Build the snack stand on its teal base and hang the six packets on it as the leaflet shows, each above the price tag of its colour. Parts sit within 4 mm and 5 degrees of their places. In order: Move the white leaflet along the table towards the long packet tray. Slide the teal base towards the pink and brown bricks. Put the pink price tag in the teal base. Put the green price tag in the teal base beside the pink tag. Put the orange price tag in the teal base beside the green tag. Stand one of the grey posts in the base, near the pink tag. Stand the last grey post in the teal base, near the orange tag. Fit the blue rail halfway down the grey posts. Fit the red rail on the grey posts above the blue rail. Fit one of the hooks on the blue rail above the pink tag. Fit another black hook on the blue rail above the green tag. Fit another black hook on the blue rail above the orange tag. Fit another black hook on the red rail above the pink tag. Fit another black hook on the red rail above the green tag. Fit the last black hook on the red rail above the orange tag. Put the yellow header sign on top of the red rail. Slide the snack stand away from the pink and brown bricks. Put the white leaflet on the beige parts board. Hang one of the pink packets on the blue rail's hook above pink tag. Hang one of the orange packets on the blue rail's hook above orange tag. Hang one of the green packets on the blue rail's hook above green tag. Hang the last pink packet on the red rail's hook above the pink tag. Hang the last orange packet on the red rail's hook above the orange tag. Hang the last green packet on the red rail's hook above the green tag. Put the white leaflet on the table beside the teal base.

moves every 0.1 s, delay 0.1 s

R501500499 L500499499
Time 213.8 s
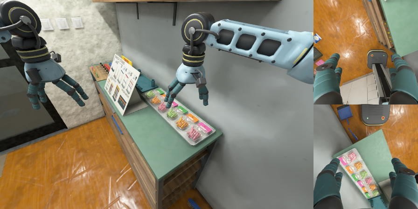C538 R529566339500600500401500488112t519434631i519566631m481566631r481434631e588523292 L426560330500600500599500512112t519566631i519434631m481434631r481566631e399519260 E493538

B501503499
B503511496
R499499499 L500500499 B505521492
B508531488
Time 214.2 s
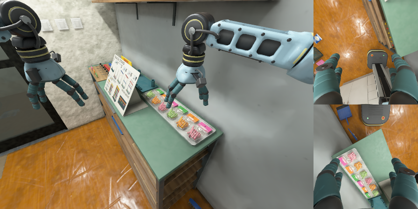C538 R529566339500600500401500488112t519434631i519566631m481566631r481434631e588523292 L426560330500600500599500512112t519566631i519434631m481434631r481566631e399519259 E493538

B511540485
L496501499 B513548482
B515553480
B516557478
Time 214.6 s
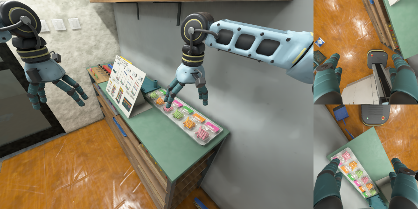C538 R529566339500600500401500488112t519434631i519566631m481566631r481434631e590523293 L426560330500600500599500512112t519566631i519434631m481434631r481566631e402519259 E493538

B517560477
B517560477
B516559478
B515555479
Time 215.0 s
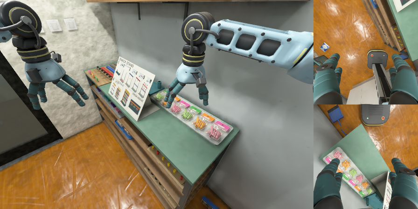C538 R529566339500600500401500488112t519434631i519566631m481566631r481434631e591523292 L426561330500600500599500512112t519566631i519434631m481434631r481566631e403519259 E493538

B513550481
B511543484
B509535486
B507525490
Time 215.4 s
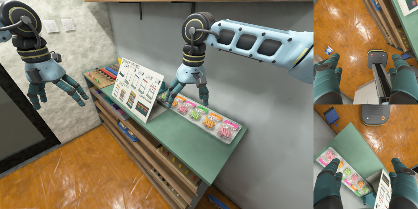C538 R529566339500600500401500488112t519434631i519566631m481566631r481434631e591523292 L427561330500600500599500512112t519566631i519434631m481434631r481566631e402519259 E493538

B504515494
B502506498
B502503498
B504507495
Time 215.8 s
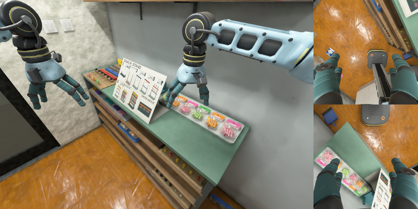C538 R530566339500600500401500488112t519434631i519566631m481566631r481434631e590523292 L427560330500600500599500512112t519566631i519434631m481434631r481566631e400519260 E493538

B507512491
B510517487
B512522484
B515527481
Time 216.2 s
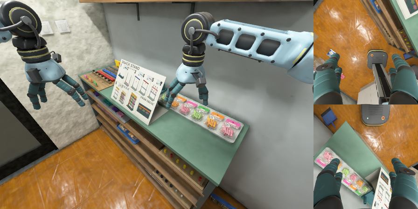C538 R529566339500600500401500488112t519434631i519566631m481566631r481434631e589523292 L426560331500600500599500512112t519566631i519434631m481434631r481566631e400519259 E493538

B517531478
B520535475
B522539472
B524543469
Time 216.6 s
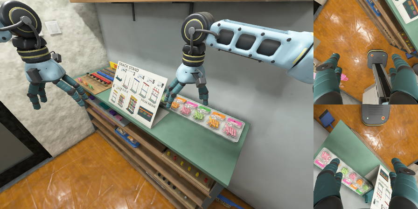C538 R529566339500600500401500488112t519434631i519566631m481566631r481434631e589523293 L426560331500600500599500512112t519566631i519434631m481434631r481566631e401519258 E493538

B526546467
B529549464
B530552462
B532554460
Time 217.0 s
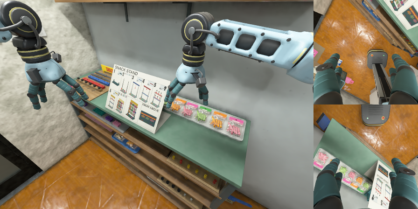C538 R529566339500600500401500488112t519434631i519566631m481566631r481434631e590523293 L426560331500600500599500512112t519566631i519434631m481434631r481566631e402519257 E493538

B533557459
B534559457
B535560456
B536561455
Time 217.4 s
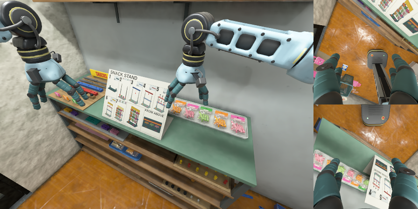C538 R529566339500600500401500488112t519434631i519566631m481566631r481434631e591523292 L426561331500600500599500512112t519566631i519434631m481434631r481566631e402519257 E493538

B537562455
B538563454
B538563454
B537563454
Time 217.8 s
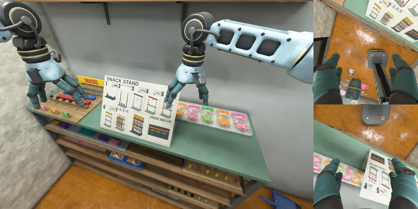C538 R529566339500600500401500488112t519434631i519566631m481566631r481434631e591523292 L426560331500600500599500512112t519566631i519434631m481434631r481566631e402519257 E493538

B536563455
B536562455
B536560456
B535558457
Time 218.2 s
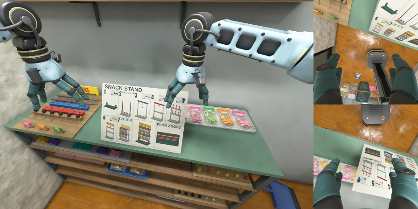C538 R529566339500600500401500488112t519434631i519566631m481566631r481434631e591523292 L426560330500600500599500512112t519566631i519434631m481434631r481566631e402519257 E493538

B533557458
B532555460
B530552462
B528549465
